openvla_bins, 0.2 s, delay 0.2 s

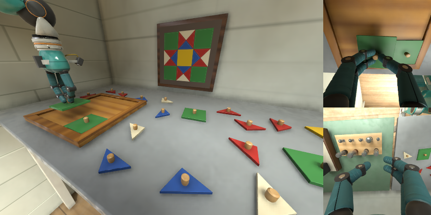R 606 -44 -114, 0 92 40, -90 -18 40, 28, tips 0 -23 145, 12 22 147, -12 22 147. L -325 -34 377, 0 91 41, 89 19 -42, 4, tips 0 10 145, 12 -12 147, -12 -10 147. Base. Camera 210, 0 -91 -41

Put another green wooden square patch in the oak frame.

128 128 128 128 128 128 58 128 128 128 128 128 128 128 128 128 109 132 135 128 124 126 0 128 128 128 128 128 128 128 128 128 128 128 128
